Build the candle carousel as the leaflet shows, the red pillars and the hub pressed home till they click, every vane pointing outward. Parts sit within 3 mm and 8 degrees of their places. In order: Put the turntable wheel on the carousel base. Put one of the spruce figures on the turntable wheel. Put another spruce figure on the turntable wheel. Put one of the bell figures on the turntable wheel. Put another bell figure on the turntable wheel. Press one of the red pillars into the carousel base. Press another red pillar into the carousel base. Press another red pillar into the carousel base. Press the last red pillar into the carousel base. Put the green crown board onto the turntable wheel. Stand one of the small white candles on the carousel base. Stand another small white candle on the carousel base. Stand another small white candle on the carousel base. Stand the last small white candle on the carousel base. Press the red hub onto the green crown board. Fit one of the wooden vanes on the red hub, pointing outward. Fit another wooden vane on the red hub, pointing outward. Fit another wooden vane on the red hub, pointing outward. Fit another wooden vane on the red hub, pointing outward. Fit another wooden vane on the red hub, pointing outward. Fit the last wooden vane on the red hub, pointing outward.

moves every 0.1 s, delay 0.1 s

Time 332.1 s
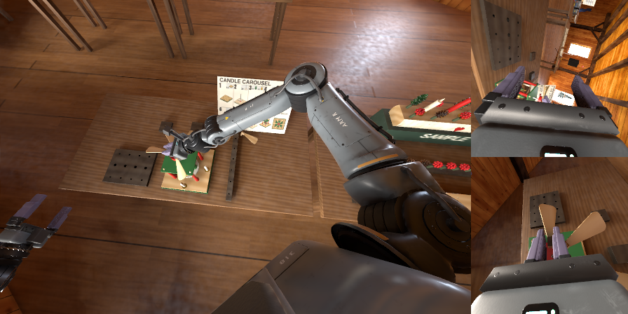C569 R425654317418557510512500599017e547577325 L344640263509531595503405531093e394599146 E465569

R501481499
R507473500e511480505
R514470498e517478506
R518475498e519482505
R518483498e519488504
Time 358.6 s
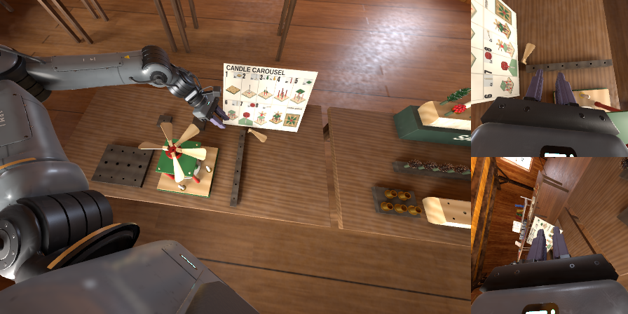C569 R653597251492530595552582478017e604567127 L495636341556582486463510408027e391555319 E535569

L536521528506505507500
L535526525506505506500
L533532522506505506500
L530537518506505506500
L527540513506504506500
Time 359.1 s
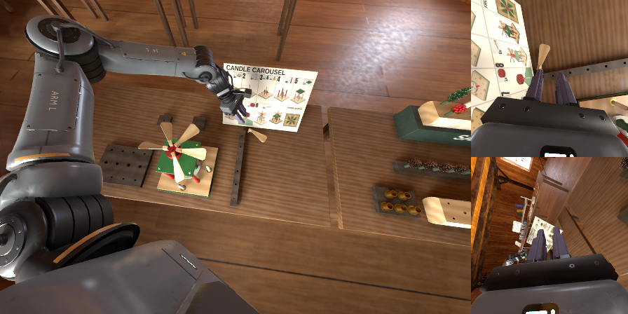C569 R653597251492530595552582478017e604567127 L514652354544589490452514413027e423556329 E535569

L524541509506504506500e543521505
L518536505505504505500e534522503
L512528502504503503500
L506518501503501502500
L502511500
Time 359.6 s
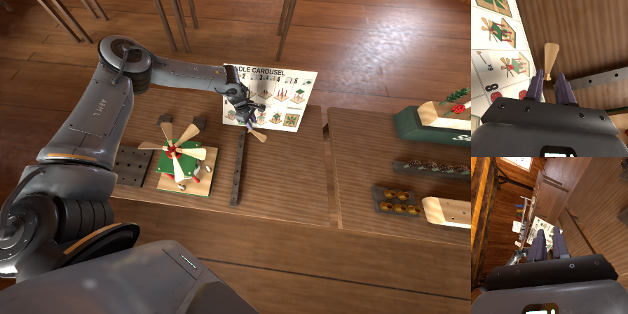C569 R653597251492530595552582478017e604567127 L523669356537593495446517418027e440565330 E535569

L501504501
hold
hold
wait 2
L498508503
L497517506500501500500
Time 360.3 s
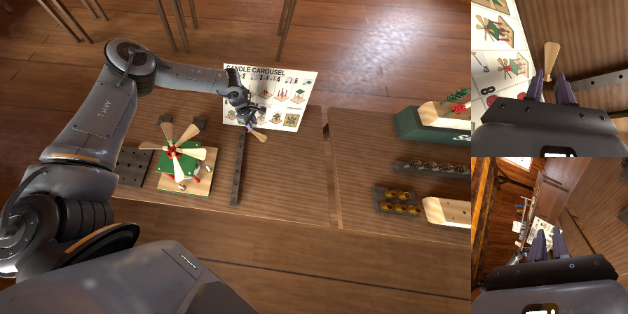C569 R653597251492530595552582478017e604567127 L523671357537593495446517418027e441567330 E535569

L496526507
L496530509500501500500
L499528506
L503521502
L504514500
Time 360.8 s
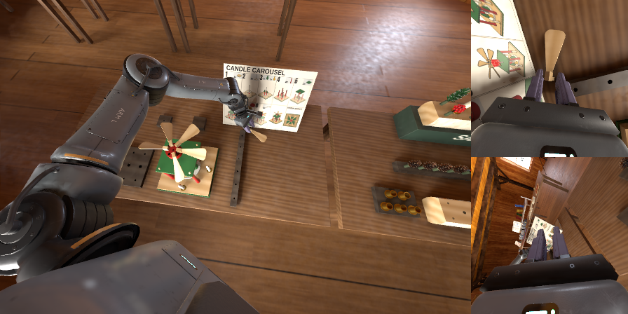C569 R653597251492530595552582478017e604567127 L523685360536593495445517418027e446576328 E535569

L503508500
hold
hold
L500500500
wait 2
L500500500500500501473
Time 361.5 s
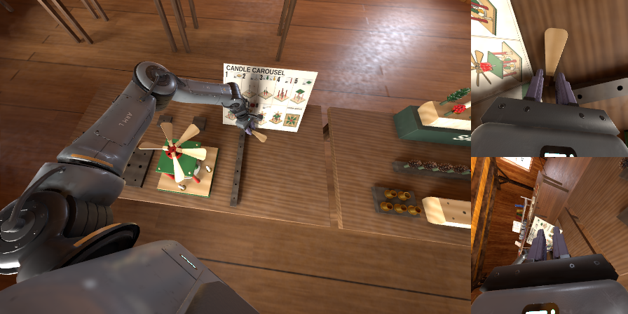C569 R653597251492530595552582478017e604567127 L523688360536593495445517418027e447578328 E535569

hold
hold
hold
hold
hold
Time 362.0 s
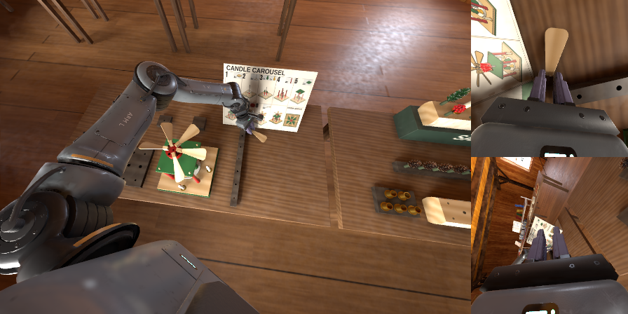C569 R653597251492530595552582478017e604567127 L523687360536593495445516418016e448577328 E535569

hold
hold
L500494500
L500485500500498500500
L501480499500492500500
L502480499500486500500
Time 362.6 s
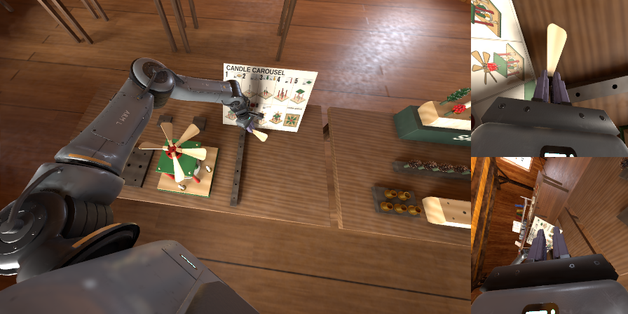C569 R653597251492530595552582478017e604567127 L523683360536593496447517417011e445574329 E535569

L504482496500483500500
L505484494500481500500
L507486491500481500500
L508488489500482500500
L510492487500482500500
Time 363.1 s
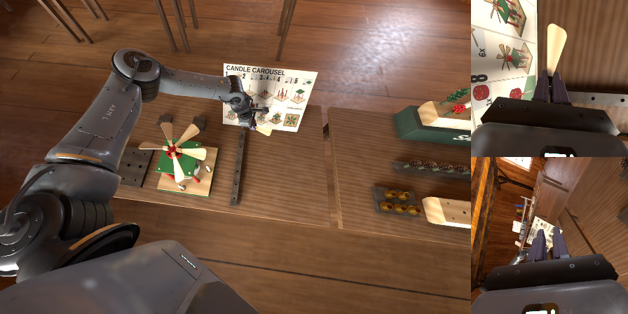C569 R653597251492530595552582478017e604567127 L526673357535593508478517404011e441570330 E535569

L511496486499482500500
L511499485499482500500
L510500485500481500500
L510502485501481500500
L510503485500482500500
